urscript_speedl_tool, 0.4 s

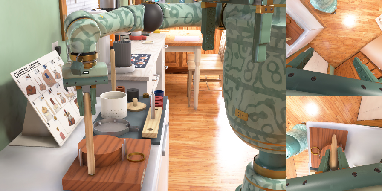R -151 316 862, 0 100 0, -98 0 -20, 19. L 144 106 575, 0 100 0, 48 0 -88, 110. Base. Camera 1375, 0 31 95, 100 1 0

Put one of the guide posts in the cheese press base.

speedl(in_tool([0.000, 0.001, 0.000, 0.00, 0.00, 1.98]), a=5) # right
rq_move(255) # right
speedl(in_tool([0.000, 0.000, 0.000, 0.00, 0.00, 0.00]), a=5) # left
rq_move(0) # left
set_base([0.000, 0.000, 0.000])
